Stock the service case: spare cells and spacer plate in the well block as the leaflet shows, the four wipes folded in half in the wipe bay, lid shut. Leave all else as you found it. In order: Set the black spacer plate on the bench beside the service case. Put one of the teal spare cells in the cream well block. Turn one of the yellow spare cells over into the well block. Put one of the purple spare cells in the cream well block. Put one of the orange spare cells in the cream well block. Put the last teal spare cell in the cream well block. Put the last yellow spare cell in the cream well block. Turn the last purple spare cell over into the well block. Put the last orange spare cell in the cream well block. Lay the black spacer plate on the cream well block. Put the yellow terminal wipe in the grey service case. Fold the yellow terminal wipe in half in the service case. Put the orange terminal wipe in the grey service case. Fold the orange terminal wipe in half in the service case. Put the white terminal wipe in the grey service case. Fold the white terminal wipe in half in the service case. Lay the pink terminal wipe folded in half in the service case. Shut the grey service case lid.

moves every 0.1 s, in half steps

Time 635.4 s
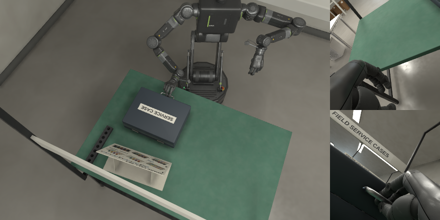C563 R508921492462541417483409463000t517548622i526552625m505543622r490543556l478542551e482890594 L653888527493600499517502599026t515474624i523433625m506432625r490459566l478461559e730848591

hold
Rt504525485m500495497
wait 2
R504494504t502520490i494486494m499496498
Rt500507497i497495498m499498499
R506492503t499500500i500501500m500501500
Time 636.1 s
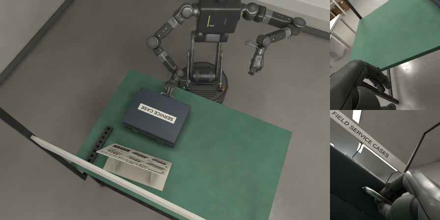C563 R508921492462541417483409463000t518547622i527552626m507543623r490543556l478542551e482890594 L653887527493600499517502599026t515474624i523433625m506432625r490459566l478461559e730848591

Rt499499500
Rt500499500i500502500m500502500
Rt500499500i500502500m500503500
Rt499494500i501505499m501509500r500499501l500499501
Rt498484501i499511500m501520503r500499502l500500503
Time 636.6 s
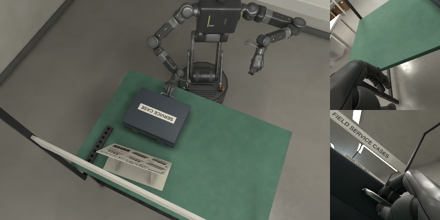C563 R508920493462540417483409463000t518541623i527557625m507548622r490542556l478541552e482890594 L653887527493600499517502599026t515474624i523433625m506432625r490459566l478461559e730848591

Rt496478501i499511500m501515502r500498506l500499503
R499500501t497483501m500514502r500499504l501498506
Rt499495501i498503500r500497504
Rt500503501i498501500m499505501r500498503l500500503
Rr500499503l500500502
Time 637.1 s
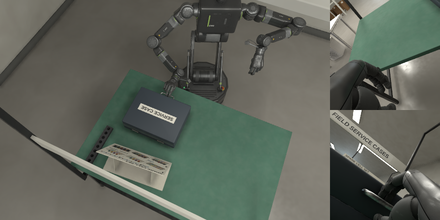C563 R508920493462541417483409463026t515526625i524566626m507566625r490539563l478540558e482890594 L654888527493600499517502599026t515474624i523433625m506432625r490459566l478461559e730848591

Rr500500502
Rr500500502
R500498503r500501502l501500501
R501498504
R501496504
R501496504
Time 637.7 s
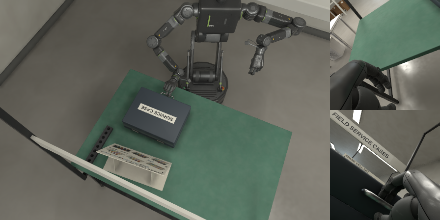C563 R509920493462541417483409463024t515527625i524567626m506566625r490540566l479539560e482890595 L654887527493600499517502599026t515474624i523433625m506432625r490459566l478461559e730848591

hold
R501498504
R501496504
R501496504
hold
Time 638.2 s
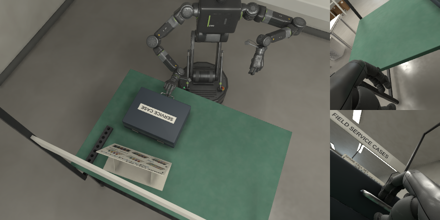C563 R509919494462541417483409463024t515527625i524567626m506566625r490540566l479539560e481890595 L654887527493600499517502599026t515474624i523433625m506432625r490459566l478461559e730848591

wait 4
R500500497
hold
hold
hold
R503496503
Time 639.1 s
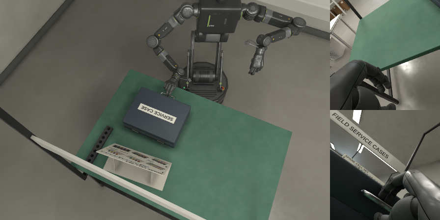C563 R509919494462541417483409463024t515527625i524567626m506566625r490540566l479539560e482890595 L654887527493600499517502599026t515474624i523433625m506432625r490459566l478461559e730848591

R504494507
R506492514
R507490518
R510488521
R511488526
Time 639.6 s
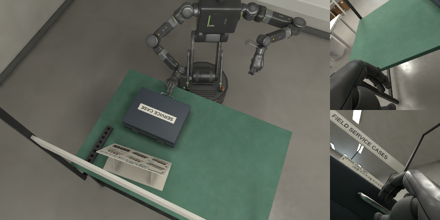C563 R511917498462541417483409463024t515527625i524567626m506566625r490540566l479539560e480889597 L654887527493600499517502599026t515474624i523433625m506432625r490459566l478461559e730848591

R512486530
R514484528
R511486526
R508490520e494494503
R504494510
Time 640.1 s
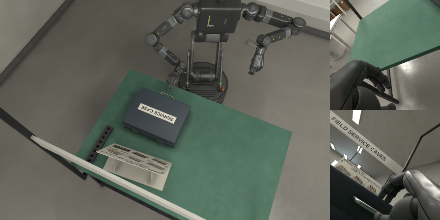C563 R514914505462541417483409463024t515527625i524567626m506566625r490540566l479539560e478888600 L654887527493600499517502599026t515474624i523433625m506432625r490459566l478461559e730848591

hold
hold
R501496501503498500500t500495500i500505500m500505500 Lt500506500i500493500m500494500
R506490503507498499500t500489500i500510500m500510500 Lt500512500i500488500m500488500
R508482506514496494500t500485500i500515500m500515500 Lt500516500i500483500m500484500
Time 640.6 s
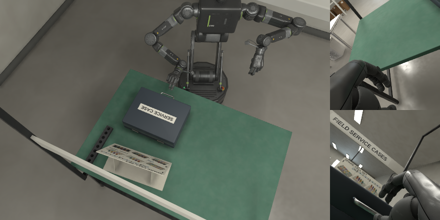C563 R515913506463543418483410460033t515523625i524571626m506571625r490540566l479539560e478887600 L654887527493600499517502599037t515479624i523427625m506427625r490459566l478461559e730848591

R513478507521494493500t500482500i500517500m500517500 Lt500517500i500484500m500484500
R515472510526494492500t500486500i500513500m500514500 Li500489500m500489500
R520468512528492492500m500508500
R518464513531492492500t500496499
R518466513531492492500
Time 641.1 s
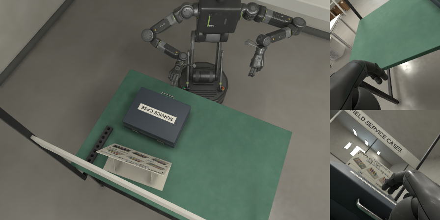C563 R520906509472565429480424438069t515505625i524588626m506589625r490540566l479539560e472879601 L654887527493600499517502599070t515496624i523411625m506411625r490459566l478461559e730848591

R520466512531492492500
R520468512531492492500
R521468513531492492500e489466483
R522470514530492490500
R525472514531492489500
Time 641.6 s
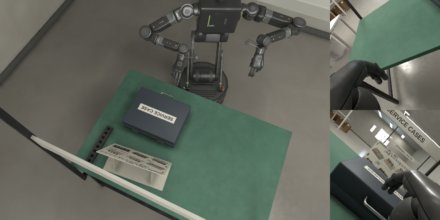C563 R526898514482584449480446418070t515504624i524589626m506589625r490540566l479539560e469870597 L654887527493600499517502599070t515496624i523411625m506411625r490459566l478461559e730848591

R527472516533492490500
R528472517531492492500
R530474519531492492500
R531476517531492492500
R531476517531492492500
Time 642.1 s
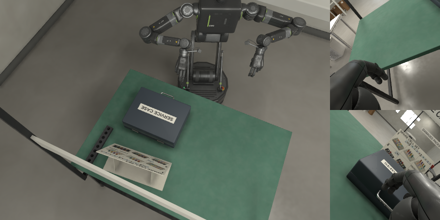C563 R533892519492596472483471406070t515504624i524589626m506589625r490540566l479539560e471867589 L654887527493600499517502599070t515496624i523411625m506411625r490459566l478461559e730848591

R527476516528492492500
R522480514524492493500
R515486510517496495500
R508492506510498496500
R503496503
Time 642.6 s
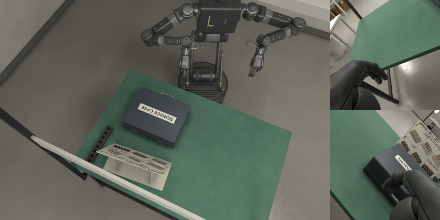C563 R540887523499600494488494401070t515504624i524589626m506589625r490540566l479539560e474865582 L654888527493600499517502599070t515496624i523411625m506411625r490459566l478461559e730848591

hold
hold
R500498500
R500498500501500501500
hold
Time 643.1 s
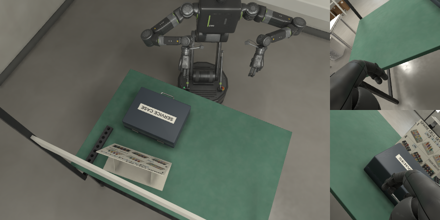C563 R540887524499600495489495401070t515504624i524589626m506589625r490540566l479539560e474865581 L654887527493600499517502599070t515496624i523411625m506411625r490459566l478461559e730848591

hold
hold
hold
hold
hold
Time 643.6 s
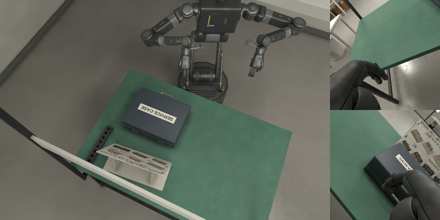C563 R540887523499600495489495401070t515504624i524589626m506589625r490540566l479539560e474865581 L654887527493600499517502599070t515496624i523411625m506411625r490459566l478461559e730848591

hold
hold
hold
hold
hold
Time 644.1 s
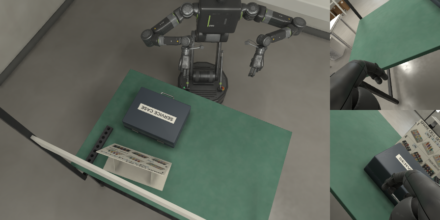C563 R540887523499600495489495401070t515504624i524589626m506589625r490540566l479539560e474865581 L654887527493600499517502599070t515496624i523411625m506411625r490459566l478461559e730848591

done
